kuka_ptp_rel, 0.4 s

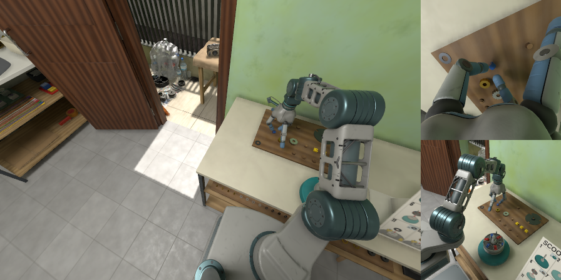R joints 27 -48 45 80 0 55 89, 643 92 860, 0 0 -100, 38 -92 0, 20, tips 0 -19 157, 124 0 139, 0 20 157, -124 0 138. Torso joints 582. Base. Camera 5 192 1542, 51 23 -83, 41 -91 0

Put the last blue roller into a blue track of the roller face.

PTP_REL {A1 0.14, A2 -0.15, A3 0.35, A4 0.31, A5 -0.01, A6 -0.65, A7 -0.47}
GRIP(23.8)
SET_thumb({thumb_x 0.0, thumb_y -2.4, thumb_z -0.3})
SET_middle({middle_x 0.0, middle_y 2.9, middle_z 0.0})
